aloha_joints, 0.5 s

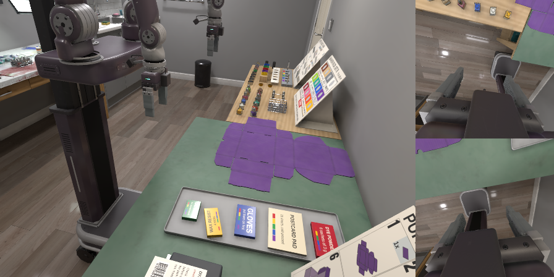R joints -3 3 45 119 0 13 3, 305 -172 214, 0 0 -100, 0 -100 0, 94. L joints 35 16 23 105 0 36 -35, 354 397 283, 0 0 -100, 0 -100 0, 94. Torso joints 830. Base. Camera 655 -910 574, -19 84 -51, 97 25 5
[0.609, 0.280, 0.396, 1.841, -0.002, 0.626, -0.608, 1.00, -0.056, 0.052, 0.779, 2.084, 0.001, 0.228, 0.055, 1.00, 0.830, 0.000, 0.000, 0.000]

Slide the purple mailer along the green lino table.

[0.614, 0.284, 0.395, 1.837, 0.000, 0.627, -0.614, 1.00, -0.064, 0.052, 0.778, 2.084, -0.003, 0.230, 0.067, 1.00, 0.830, 0.001, 0.014, -0.009]
